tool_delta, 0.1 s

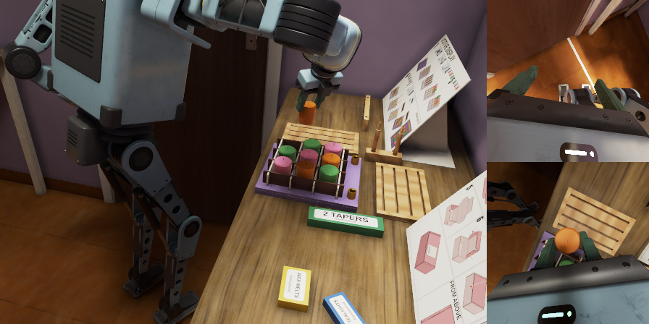R 201 501 1058, -13 93 35, 92 -1 39, 46. L -336 810 1375, 48 84 26, 57 -7 -82, 110. Base. Camera 1447, 2 55 83, 100 -3 0

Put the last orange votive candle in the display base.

R475456484504500494490 B500500500
